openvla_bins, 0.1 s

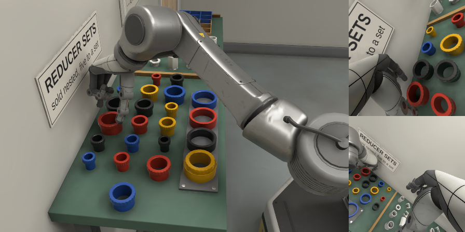R 88 -355 717, 1 79 61, -100 -1 2, 104, tips 9 -10 133, 25 112 135, 7 113 135, -11 113 131. L -141 -16 702, -18 88 43, 69 43 -58, 41, tips 12 -11 134, 16 -91 135, 7 -47 81, -11 -44 71. Camera 469, 0 -79 -61

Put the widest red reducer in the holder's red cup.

128 128 128 128 128 128 255 128 128 128 128 128 128 128 128 128 128 128 128 128 128 128 128 128 128 102 128 128 128 128 128 128 128 128 128 128 128 128
